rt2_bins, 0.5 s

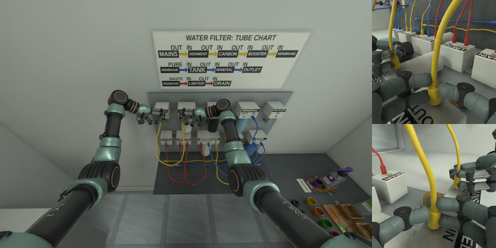R 668 26 428, 15 89 -43, -6 44 89, 6, tips 0 -12 130, 12 10 130, -12 12 131. L 667 132 426, 19 -73 -66, 8 68 -73, 6, tips 0 13 130, 12 -10 130, -12 -11 131. Base. Head 0 41. Camera 136 1 861, 75 0 -66, 0 -100 0

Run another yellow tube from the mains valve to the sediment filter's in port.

0 141 128 129 128 128 128 255 128 128 128 128 128 128 128 128 128 142 128 130 128 129 127 255 128 128 128 128 128 128 128 128 128 128 128 128 128 128
